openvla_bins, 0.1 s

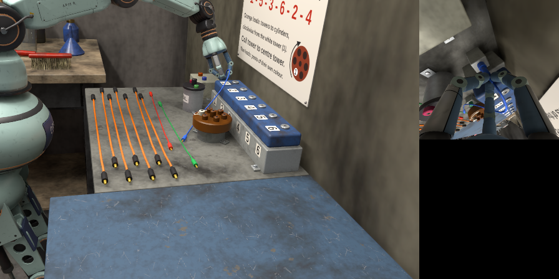R 53 -233 1547, 33 93 14, 73 -16 -66, 4, tips 0 -8 145, 9 6 146, -9 7 146. Base. Camera 552, 8 -90 -42

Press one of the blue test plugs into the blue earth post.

128 128 128 128 128 128 47 128 126 128 130 129 128 126 129 128 128 128 128
